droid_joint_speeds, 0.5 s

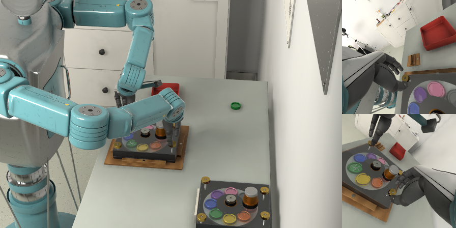R joints 98 30 -102 86 113 -46 -39, 519 -48 78, 0 0 -100, 9 100 0, 32, tips 15 23 124, 24 70 126, 6 71 125. L joints 101 7 -106 100 111 -104 -143, 351 78 78, 0 1 -100, 57 -82 0, 33, tips 15 -23 124, 24 -70 126, 6 -71 125. Torso joints 268. Base. Camera 690 -1465 1150, -10 82 -57, 99 12 -1

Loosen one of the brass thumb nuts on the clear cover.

[0.00, 0.02, -0.08, 0.07, -0.14, 0.15, 0.25, 0.67, 0.000, 0.000, 0.000, 0.000, 0.000, 0.000, 0.000, 0.000, 0.000, -0.05, -0.01, -0.03, -0.02, -0.05, 0.03, -0.01, 0.65, 0.000, 0.000, 0.000, 0.000, 0.000, 0.000, 0.000, 0.000, 0.000, 0.000, 0.000, 0.000, 0.000]
